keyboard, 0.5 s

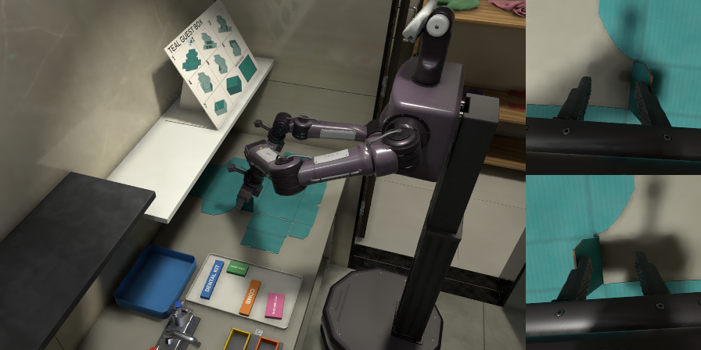R -13 1205 1479, -34 93 15, 33 -4 94, 50. L -103 1204 1216, -36 93 9, 31 3 95, 50. Base. Camera 1276, -1 66 75, 100 2 0

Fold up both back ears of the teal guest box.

R> a13 f44 s39 k1 q1 j1 L> d13 f43 w39 i1 e1
